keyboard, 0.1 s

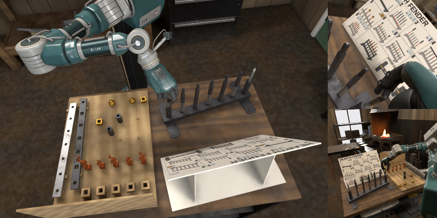R -10 646 457, 2 100 -2, 66 -3 -75, 20, tips 14 29 125, 24 63 126, 6 64 125, -10 43 56, -22 42 51. Base. Camera 823, -3 85 53, 100 4 0

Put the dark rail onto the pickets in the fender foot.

> a2 r12 s1 z12 thumb 0 -1 -1 index 0 1 -1 ring 0 -1 4 little 1 -1 4
